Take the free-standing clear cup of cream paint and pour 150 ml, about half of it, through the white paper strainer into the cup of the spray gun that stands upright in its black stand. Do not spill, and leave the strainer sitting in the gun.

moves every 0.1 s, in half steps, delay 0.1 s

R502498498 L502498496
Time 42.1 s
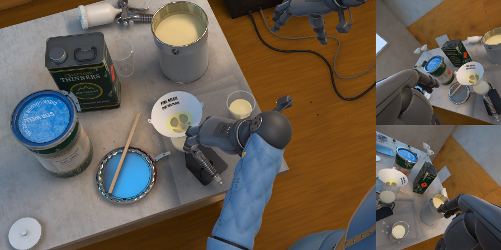C562 R550748438500600500411500546096t517487622i529606624m506607625r482607621e633736462 L501745362500600500589500455096t517513622i529394623m506393625r482393621e502713276

R496514504494500504500
R490542516484500510500
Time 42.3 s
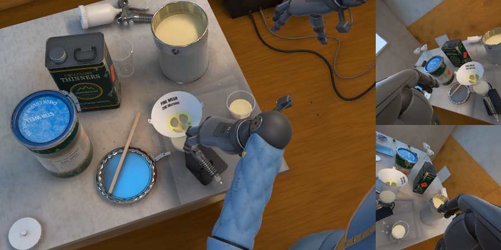C562 R549751439498600496411500545096t517487622i529606623m506607625r482607621e634737462 L501745362500600500589500454096t517513622i529394623m506393625r482393621e502713276

R486566528476502516500
R482580534472504520500
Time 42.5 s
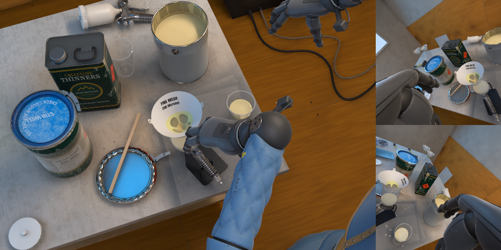C562 R548757441494599489411499546096t517487622i529606623m506607625r482607621e641740462 L501745362500600500589500455096t517513622i529394623m506393625r482393621e502713276

R480586536470504520500
R478588534468504520500
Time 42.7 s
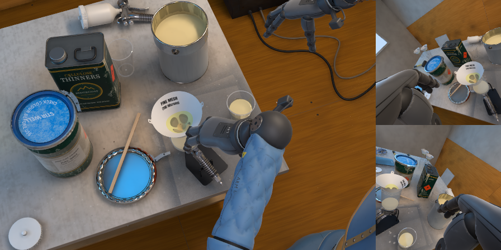C562 R545767445486597478412498547096t517487622i529606623m506607625r482607621e648743461 L501745362500600500589500455096t517513622i529394623m506393625r482393621e502713276

R478588532468506520500 L500498498
R478590532468506520500
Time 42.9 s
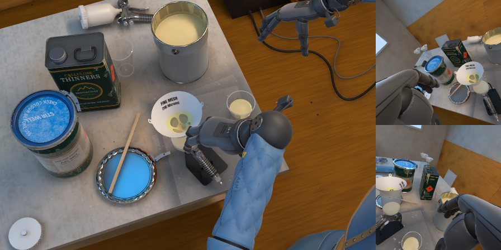C562 R543776449479592467413498549096t517487622i529606623m506607625r482607621e652745460 L501745362500600500589500455096t517513622i529394623m506393625r482393621e502713276

R480590530468508520500
R482590528468508518500
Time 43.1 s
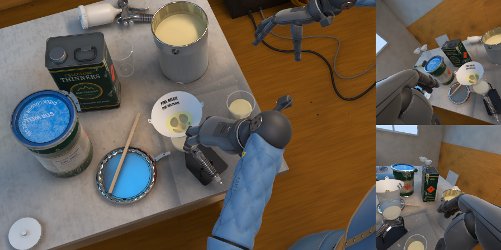C562 R540786452471586457414497551096t517487622i529606623m506607625r482607621e653747459 L501745362500600500589500455096t517513622i529394623m506393625r482393621e502713276

R482588522468510516500
R484588518468512516500
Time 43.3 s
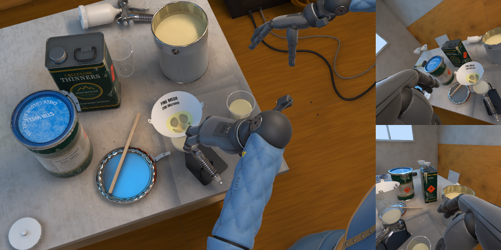C562 R537798455463576446417499555096t517487622i529606623m506607625r482607621e653751459 L501745362500600500589500455096t517513622i529394623m506393625r482393621e502713276

R488588514468514518500
R490586512470516518500
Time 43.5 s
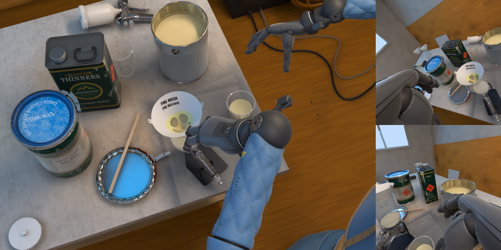C562 R536805456457568441419500559096t517487622i529606623m506607625r482607621e651756458 L501745362500600500589500455096t517513622i529394623m506393625r482393621e502713276

R494586506472516516500
R496586500474518518500
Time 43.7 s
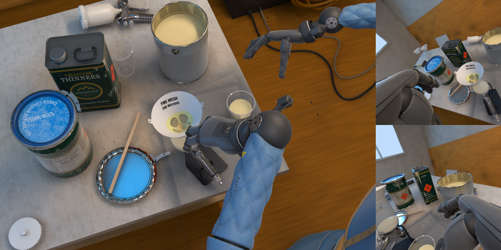C562 R535815457450559437423502563096t517487622i529606623m506607625r482607621e650765456 L501745362500600500589500455096t517513622i529394623m506393625r482393621e502713276

R500584494474518520500
R506584492476518522500e497620428
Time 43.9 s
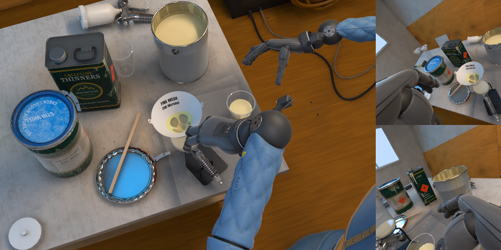C562 R534826457439545435428503569096t517487622i529606623m506607625r482607621e650777450 L501745362500600500589500455096t517513622i529394623m506393625r482393621e502713276

R508580492480518524500e491618414
R506574492482518524500e479614400
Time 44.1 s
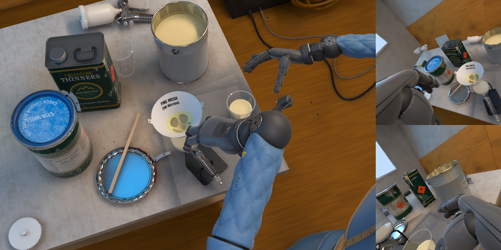C562 R534833457433537436431502573096t517487622i529606623m506607625r482607621e650790441 L501745362500600500589500455096t517513622i529394623m506393625r482393621e502713276

R506566492484516522500
R506556492488512520500
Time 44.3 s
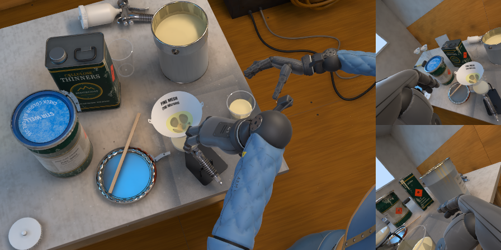C562 R535840456426527438436501577096t517487622i529606623m506607625r482607621e647800430 L501745362500600500589500455096t517513622i529394623m506393625r482393621e502713276

R504536494494508514500
hold
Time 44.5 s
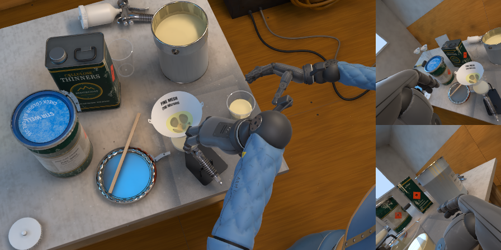C562 R535845456423521440438500579096t517487622i529606623m506607625r482607621e643805424 L501745362500600500589500455096t517513622i529394623m506393625r482393621e502713277

hold
hold
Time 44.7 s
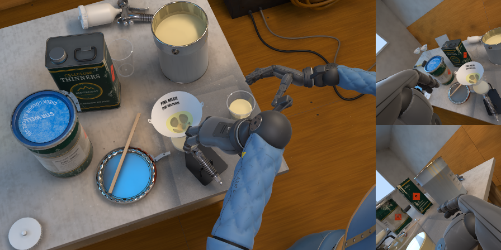C562 R535845456423521440439499579096t517487622i529606623m506607625r482607621e643805424 L501745362500600500589500455096t517513622i529394623m506393625r482393621e502713277

hold
hold
hold
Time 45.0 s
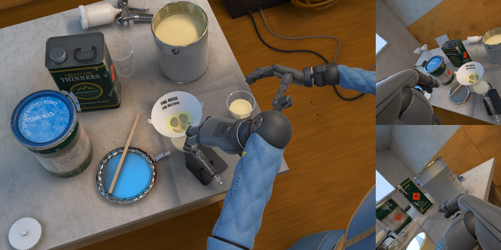C562 R535845456423521440438499579096t517487622i529606623m506607625r482607621e643805424 L501745362500600500589500455096t517513622i529394623m506393625r482393621e502713277

R502494494
hold
hold
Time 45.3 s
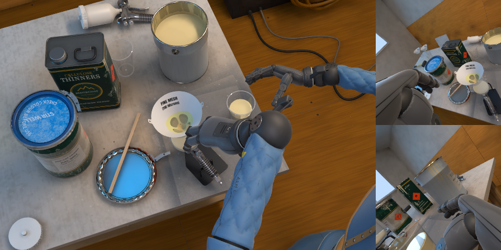C562 R535845455423521440438499579096t517487622i529606623m506607625r482607621e644805424 L501745362500600500589500455096t517513622i529394623m506393625r482393621e502713277

hold
R480502482
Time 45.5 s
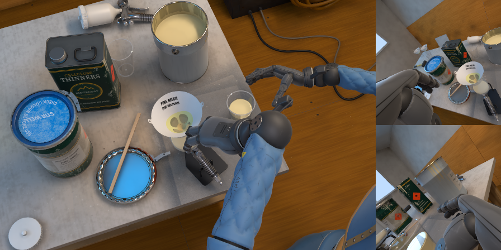C562 R535844455423521440438499579096t517487622i529606623m506607625r482607621e644805424 L501745362500600500589500455096t517513622i529394623m506393625r482393621e502713276

R460510466
R450516458
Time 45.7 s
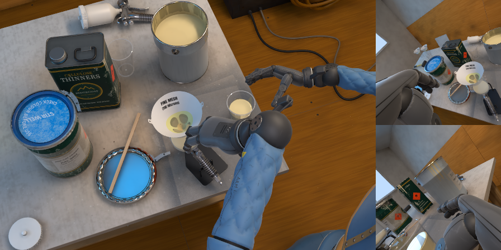C562 R532845453423521440438499579096t517487622i529606623m506607625r482607621e640806422 L501745362500600500589500455096t517513622i529394623m506393625r482393621e502713276

R450518458
R454516460
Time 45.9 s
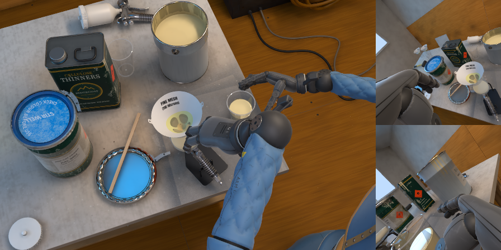C562 R527848449423521440438499579096t517487622i529606623m506607625r482607621e636808420 L501745362500600500589500455096t517513622i529394623m506393625r482393621e502713277

R460512464
R466510468
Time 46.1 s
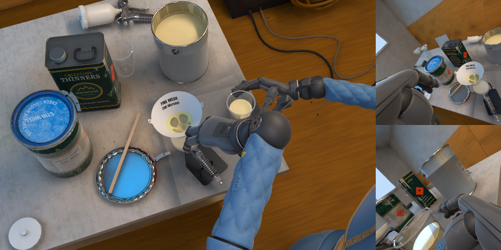C562 R521850444423521440438499579096t517487622i529606623m506607625r482607621e631809417 L501745362500600500589500455096t517513622i529394623m506393625r482393621e502713277

R472508474
R478508480
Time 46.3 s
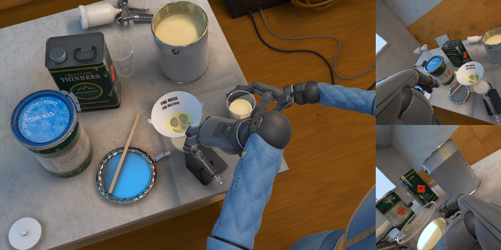C562 R518851442423521440438499579096t517487622i529606623m506607625r482607621e628810415 L501745362500600500589500455096t517513622i529394623m506393625r482393621e502713277

R482504484
hold
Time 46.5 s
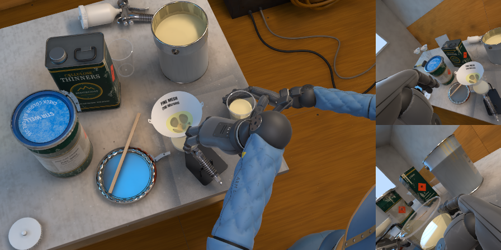C562 R515852440423521440438499579096t517487622i529606623m506607625r482607621e626810414 L501745362500600500589500455096t517513622i529394623m506393625r482393621e502713276

hold
hold
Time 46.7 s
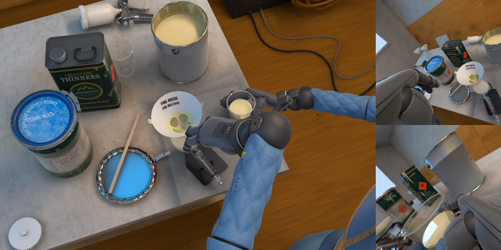C562 R515852439423521440438499579096t517487622i529606623m506607625r482607621e626810414 L501745362500600500589500455096t517513622i529394623m506393625r482393621e502713276

R502498498
Rt500502501i500498501m500497500r500497500
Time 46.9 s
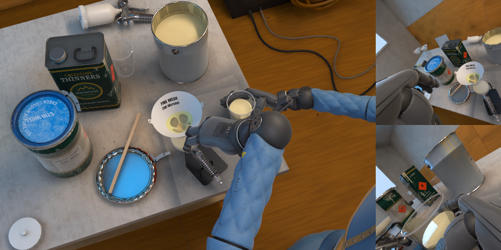C562 R515852439423521440438499579096t517487622i529606623m506607625r482607621e626810414 L501745362500600500589500455096t517513622i529394623m506393625r482393621e502713276

R500496498498500500500t500504501i500496501m500495500r500495500
Rt500504501m500495500r500495500
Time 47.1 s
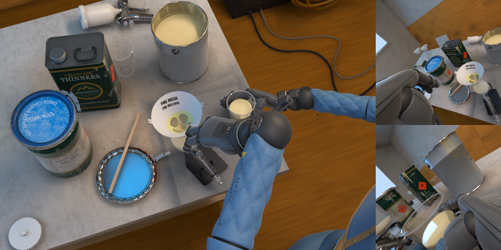C562 R515852439423521440438500579096t517489623i529604624m506604625r482604621e626810414 L501745362500600500589500455096t517513622i529394623m506393625r482393621e502713276

Rt500504501i499494500m500495500r500495500
Rt500508501i499494500m500495500r500495500
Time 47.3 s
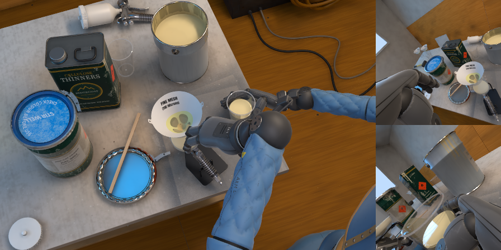C562 R515852439423521440438500579094t517491623i529602625m506602625r483601621e626810414 L501745362500600500589500455096t517513622i529394623m506393625r482393621e502713276

Ri499495500m500495500r500495500
Ri499494500m500495500r500495500
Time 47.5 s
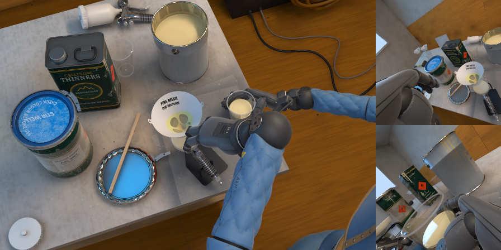C562 R515852439423521440438500579085t517496624i528597625m506599625r483598621e626810414 L501745362500600500589500455096t517513622i529394623m506393625r482393621e502713276

Rt500503500i499494500m500495500r500495500
Rt500503500i499495500m500495500r500495500
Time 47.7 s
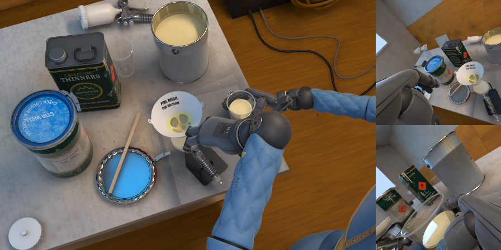C562 R515852439423521440438500579079t517499624i528593625m506596625r483595621e626810414 L501745362500600500589500455096t517513622i529394623m506393625r482393621e502713276

Rt500503500i499494500m500495500r500495500
Rt500503500i499495500m500495500r500495500
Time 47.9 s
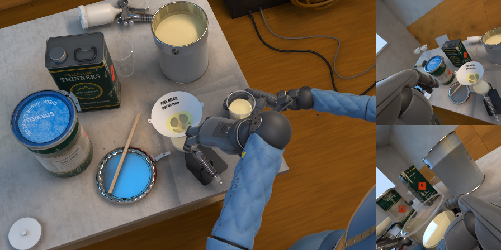C562 R515852439423521440438500579072t517501624i527589625m506592624r483591621e626810414 L501745362500600500589500455096t517513622i529394623m506393625r482393621e502713276

Rt500503500i499495500m500495500r500495500
Rt499503500i499495500m500495500r500495500
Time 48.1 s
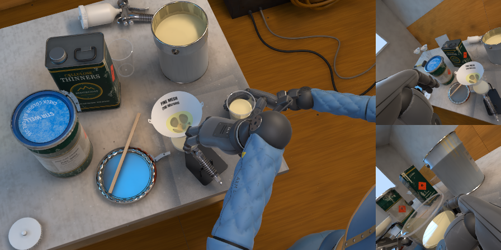C562 R515852439423521440438500579068t517503624i527586625m506589625r484589621e626810414 L501745362500600500589500455096t517513622i529394623m506393625r482393621e502713276

Rt499500500i499495500m500495500r500495500
Rt500498500i500500501m500495500r500495500
